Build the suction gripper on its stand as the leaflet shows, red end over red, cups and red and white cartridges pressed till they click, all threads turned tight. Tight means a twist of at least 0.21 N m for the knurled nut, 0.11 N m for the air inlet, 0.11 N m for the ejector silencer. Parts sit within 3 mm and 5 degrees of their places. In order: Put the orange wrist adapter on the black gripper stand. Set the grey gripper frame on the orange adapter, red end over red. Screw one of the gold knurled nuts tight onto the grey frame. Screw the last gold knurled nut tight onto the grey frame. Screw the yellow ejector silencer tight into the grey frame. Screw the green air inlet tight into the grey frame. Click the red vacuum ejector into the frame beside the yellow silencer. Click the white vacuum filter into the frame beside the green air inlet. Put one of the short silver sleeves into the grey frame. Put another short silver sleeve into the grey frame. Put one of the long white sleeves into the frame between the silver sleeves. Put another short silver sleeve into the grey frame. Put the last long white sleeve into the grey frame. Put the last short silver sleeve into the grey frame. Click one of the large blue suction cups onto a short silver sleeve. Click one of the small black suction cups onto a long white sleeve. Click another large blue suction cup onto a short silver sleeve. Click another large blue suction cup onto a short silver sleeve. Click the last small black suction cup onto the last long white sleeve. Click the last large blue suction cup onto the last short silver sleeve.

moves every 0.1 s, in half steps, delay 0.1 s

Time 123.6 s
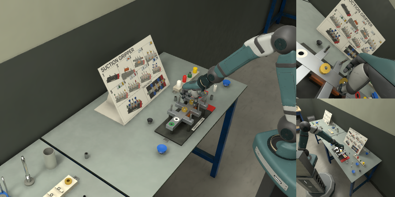C539 R559748558504600504425500566022t514520625i515570625m506543574e623630498

R544498480500504500500t502503500
R533500517500510500500t499499500
R532504534499512498500t498497501
R537502538499512498500t498498500
R511500548i498491499
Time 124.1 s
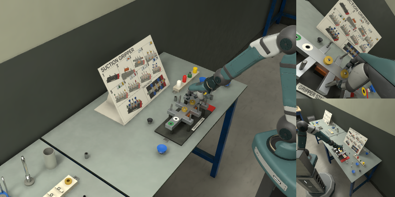C539 R568748558504600504429500570022t516524625i516578626m506543574e627628495

R470500549i499490499
R457502519500496500500i500498500
R467500483500492500500
R469498468501490502500
R469500472501490502500t506505500i500501500
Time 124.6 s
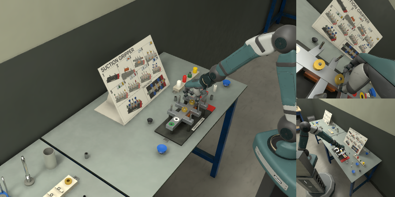C539 R562748562504600503427501569023t508518624i515570625m506543574e623630499

R500500486500498500500t511509500
R535500498500506500500t508511499
R533498499506496498500t504509499
R511500498512484492500t500503500
R498502497513478491500t498498500
